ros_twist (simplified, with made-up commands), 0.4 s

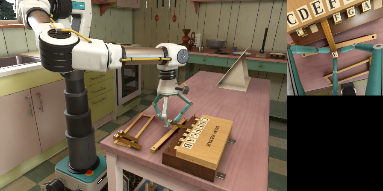R 570 -79 28, 10 -1 -99, -78 -62 -8, 34, tips 0 -24 167, 20 12 167, -20 12 167. Base. Camera 804 -779 438, -42 84 -35, 89 45 1

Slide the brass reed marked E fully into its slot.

twist: {linear: {x: -0.050, y: 0.002, z: 0.001}, angular: {x: -0.11, y: -0.36, z: 0.43}}
gripper: {position: 0.023}
thumb: {thumb_x: 0.000, thumb_y: 0.007, thumb_z: 0.004}
index: {index_x: -0.014, index_y: -0.009, index_z: 0.005}
middle: {middle_x: 0.014, middle_y: -0.009, middle_z: 0.005}
cmd_vel: {linear: {x: 0.000, y: 0.000}, angular: {z: 0.000}}
